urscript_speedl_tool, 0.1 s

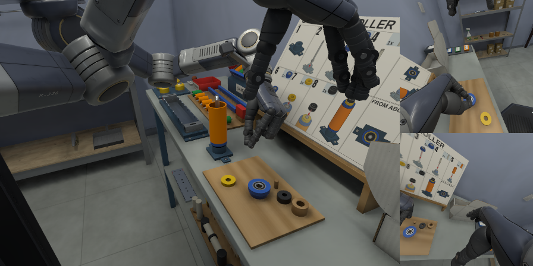R 114 104 292, 0 100 0, 100 0 -1, 96, tips 15 -12 123, 21 106 124, 4 106 125, -13 107 122, -28 104 102. L 94 287 476, -39 88 -26, -54 1 84, 0, tips 15 -40 125, 17 -53 126, 6 -44 74, -10 -40 66, -21 -39 60. Base. Camera 412, -3 48 88, 100 7 0

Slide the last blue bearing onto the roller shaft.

speedl(in_tool([0.000, 0.000, 0.000, 0.00, 0.00, 0.00]), a=5) # right
rq_move(0) # right
set_thumb([0.000, 0.000, 0.000]) # right
set_index([0.000, 0.000, 0.000]) # right
set_middle([0.000, 0.000, 0.000]) # right
set_ring([0.000, 0.000, 0.000]) # right
set_little([0.000, 0.000, 0.000]) # right
speedl(in_tool([0.001, -0.010, 0.018, 0.21, 0.00, -0.39]), a=5) # left
rq_move(255) # left
set_thumb([0.025, -0.183, -0.100]) # left
set_index([0.041, 0.181, -0.112]) # left
set_middle([0.000, 0.000, -0.016]) # left
set_ring([0.000, 0.000, -0.020]) # left
set_little([0.004, 0.000, -0.016]) # left
set_base([0.000, 0.000, 0.00])
